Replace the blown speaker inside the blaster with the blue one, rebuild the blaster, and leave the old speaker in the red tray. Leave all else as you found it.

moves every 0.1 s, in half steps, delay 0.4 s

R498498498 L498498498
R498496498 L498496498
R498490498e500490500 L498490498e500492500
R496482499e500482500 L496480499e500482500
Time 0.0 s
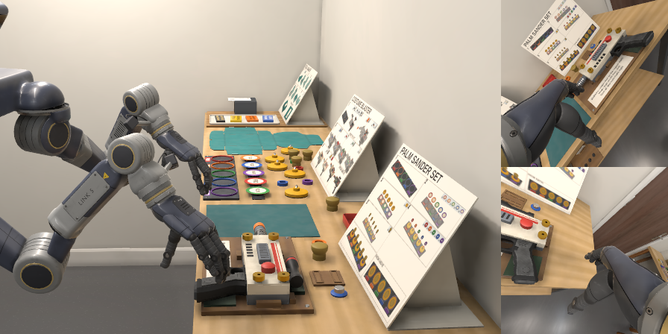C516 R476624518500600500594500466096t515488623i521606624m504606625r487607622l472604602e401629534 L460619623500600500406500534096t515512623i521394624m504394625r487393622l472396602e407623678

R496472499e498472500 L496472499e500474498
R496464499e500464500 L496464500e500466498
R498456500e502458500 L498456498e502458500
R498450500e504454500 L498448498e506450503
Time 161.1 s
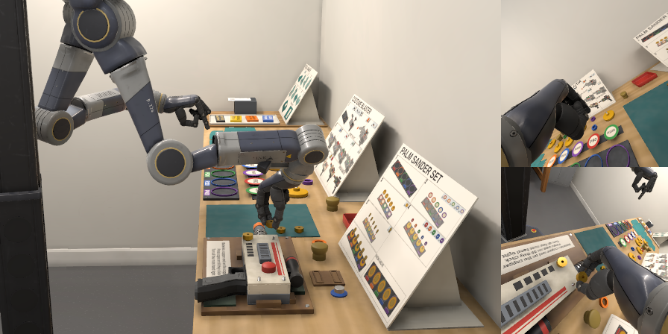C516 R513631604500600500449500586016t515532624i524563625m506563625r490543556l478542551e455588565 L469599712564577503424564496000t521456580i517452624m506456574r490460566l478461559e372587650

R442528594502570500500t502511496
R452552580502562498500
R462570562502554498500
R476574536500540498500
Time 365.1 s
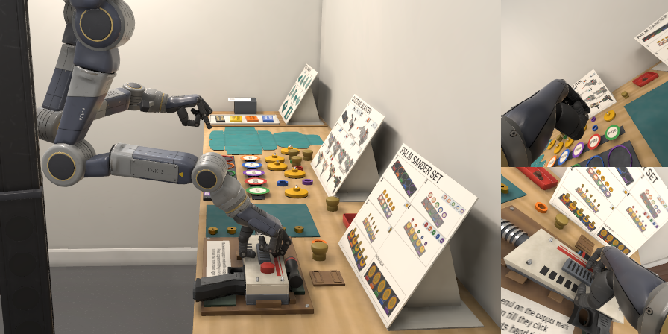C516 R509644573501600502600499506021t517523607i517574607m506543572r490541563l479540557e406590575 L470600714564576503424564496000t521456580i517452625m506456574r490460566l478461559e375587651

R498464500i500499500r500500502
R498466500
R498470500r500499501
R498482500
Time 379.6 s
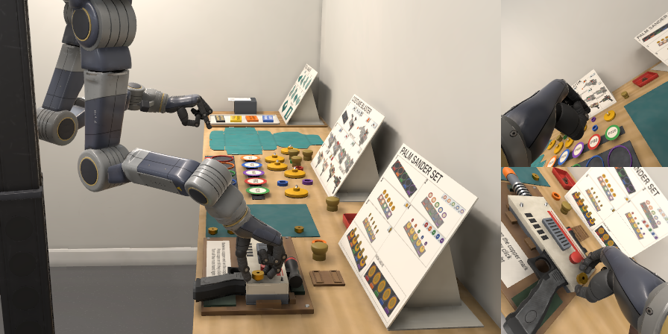C516 R506638544500600499577500563032t515524625i524570626m506570625r490540566l479539559e431593570 L470600714564576503424564496000t521456580i517452625m506456574r490460566l478461559e375587652

R496498500500472502500t500506498i499498499m500500499
R496500500500562502500t501515496i499494498m500496497r500500498l500500498
R494500500500608500500t502520494i498491497m500494496r500500497
R494498502500618500500t503520494i499490497l501500497
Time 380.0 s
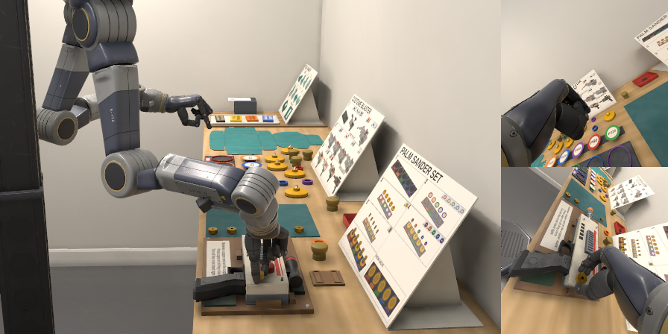C516 R506638544501600500499500600023t515527625i524563626m506565626r490541566l479539559e446588553 L470600714564576503424564497000t521456580i517452625m506456574r490460566l478461559e375587652

R494498504500620500500t504520494i498489497m500494498r500500497
R496498504500620502500t505520494r500500497l501501498
R498498504500618502500t506519494l501500498
R498500504498614500500r500500497l500500498
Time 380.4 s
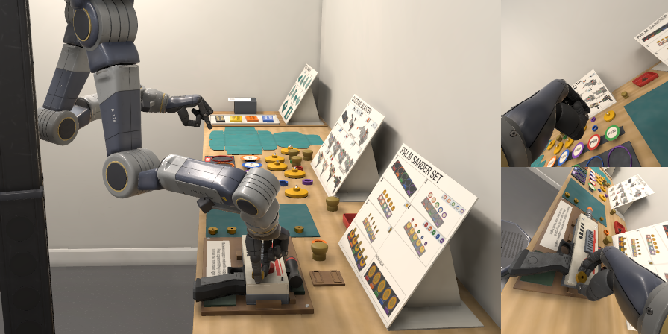C516 R506638544500600500552500585016t513530624i524562625m506561624r490541563l479539557e436593565 L470599713564576503424564497000t521456580i517452625m506456574r490460566l478461559e375587651

R498498506498602498500e438484564
R498498506500590498500t506518495i499491497m499496499r499500497l500500498
R500500506500582500500
R500500506498578500500t506516495r500501498l500501498
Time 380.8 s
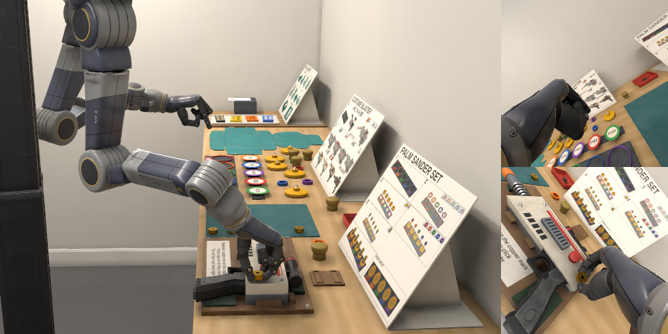C516 R506638544499600500597501524016t512531624i523562625m506561624r490541561l479540555e419592581 L470600714564576503424564496000t521456580i517452625m506456574r490460566l478461559e375587651

R500500506500578498500t506514496i498492497m500496498
R502500506500580498500t506511497i498493498m500497499r500501499
R502500506500582500500r499501499l500501499
R502500506500586500500t506512497i499490497
